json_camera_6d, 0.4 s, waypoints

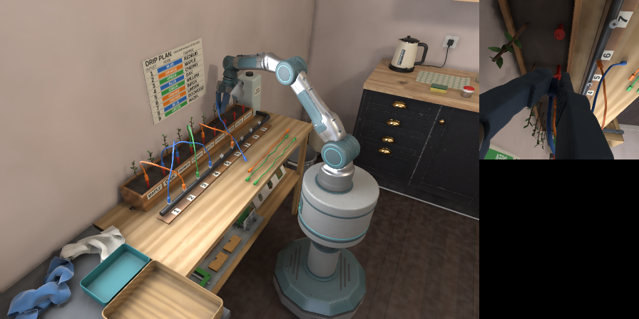R -96 -263 1689, -24 91 33, 70 40 -59, 12. Base. Camera 1001, -1 -80 -60
{"arm": {"position": [-0.096, -0.263, 1.689], "rotation": [0.670, -0.091, 0.737, 0.704, 0.395, -0.591], "gripper": 0.012}, "base": [0.000, 0.000, 0.000]}

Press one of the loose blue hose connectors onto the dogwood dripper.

{"arm": {"position": [-0.125, -0.207, 1.672], "rotation": [0.659, 0.015, 0.752, 0.688, 0.391, -0.611], "gripper": 0.000}, "base": [0.000, 0.000, 0.000]}
